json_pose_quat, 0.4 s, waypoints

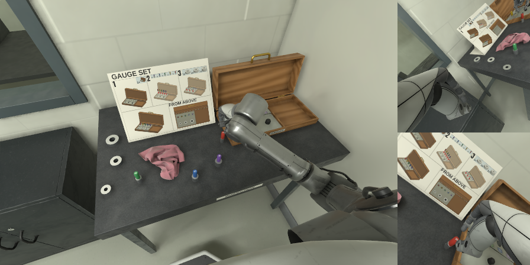R 572 -277 101, 3 0 -100, 100 0 3, 12, tips 15 30 134, 16 70 135, 7 47 81, -11 43 72. L 450 471 190, 3 -2 -100, -91 42 -4, 0, tips 17 -39 135, 17 -61 136, 7 -47 80, -11 -44 71. Base. Head -18 50. Camera 126 -22 670, 61 -20 -77, -31 -95 0
{"right": {"position": [0.572, -0.277, 0.101], "rotation": [0.013, 0.708, 0.706, 0.011], "gripper": 0.012, "thumb": [0.015, 0.030, 0.134], "index": [0.016, 0.070, 0.135], "middle": [0.007, 0.047, 0.081], "ring": [-0.011, 0.043, 0.072]}, "left": {"position": [0.450, 0.471, 0.190], "rotation": [0.009, -0.537, 0.844, -0.016], "gripper": 0.000, "thumb": [0.017, -0.039, 0.135], "index": [0.017, -0.061, 0.136], "middle": [0.007, -0.047, 0.080], "ring": [-0.011, -0.044, 0.071]}, "base": [0.000, 0.000, 0.000], "head": [-0.313, 0.874]}

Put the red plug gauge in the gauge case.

{"right": {"position": [0.572, -0.279, 0.057], "gripper": 0.013, "thumb": [0.015, 0.031, 0.134], "index": [0.016, 0.071, 0.136], "middle": [0.007, 0.047, 0.080]}, "left": {"position": [0.449, 0.470, 0.190], "thumb": [0.016, -0.040, 0.135]}}
